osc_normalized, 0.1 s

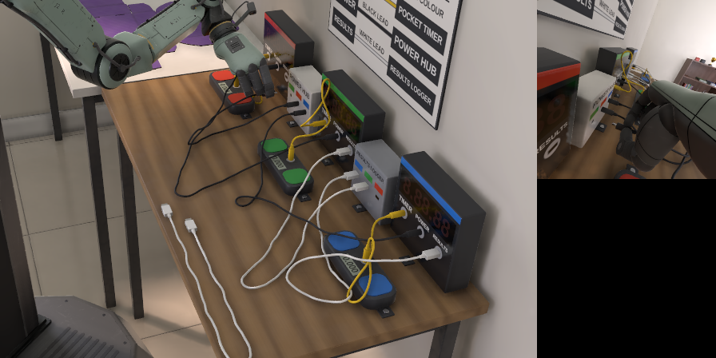R 352 518 842, 40 8 -91, 70 -67 25, 0, tips 23 43 129, 25 66 131, 8 54 76, -14 51 67. Base. Camera 1005 -902 1702, -34 75 -57, 90 43 4

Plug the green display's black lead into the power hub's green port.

[0.002, 0.003, -0.013, 0.000, 0.000, 0.000, 0.99, 0.000, 0.000, 0.000, 0.000, 0.000, 0.000, 0.000, 0.000, 0.000, 0.000, 0.000, 0.000, 0.000, 0.000, 0.000]
